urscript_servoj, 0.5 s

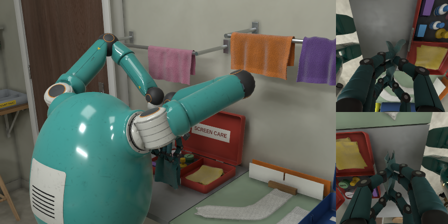R joints 109 46 -94 125 95 -67 -81, 316 -43 163, 0 4 -100, -100 0 0, 0, tips 0 -8 145, 12 5 146, -12 3 147. L joints 128 42 -113 123 -74 48 93, 324 34 166, 0 -5 -100, 100 -1 0, 0, tips 0 11 145, 12 -3 146, -12 -3 147. Torso joints 478. Base. Camera -817 -1066 846, 70 64 -31, 67 -74 -4
servoj([1.9084, 0.8102, -1.6320, 2.1902, 1.6608, -1.1696, -1.4054]) # right
rq_move(255) # right
set_thumb([0.000, -0.008, 0.145]) # right
set_index([0.012, 0.005, 0.146]) # right
set_middle([-0.012, 0.003, 0.147]) # right
servoj([2.2297, 0.7258, -1.9731, 2.1535, -1.2959, 0.8432, 1.6270]) # left
rq_move(255) # left
set_thumb([0.000, 0.011, 0.145]) # left
set_index([0.012, -0.003, 0.146]) # left
set_middle([-0.012, -0.003, 0.147]) # left
set_torso([0.478])
set_base([0.000, 0.000, 0.0000])

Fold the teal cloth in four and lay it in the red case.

servoj([1.9087, 0.8093, -1.6320, 2.1897, 1.6613, -1.1706, -1.4048]) # right
set_thumb([0.000, 0.014, 0.133]) # right
set_index([0.012, -0.011, 0.138]) # right
set_middle([-0.012, -0.016, 0.137]) # right
servoj([2.2298, 0.7282, -1.9739, 2.1551, -1.2968, 0.8431, 1.6275]) # left
set_thumb([0.000, -0.010, 0.133]) # left
set_index([0.012, 0.011, 0.138]) # left
set_middle([-0.012, 0.014, 0.137]) # left
set_base([0.000, -0.029, 0.0001])
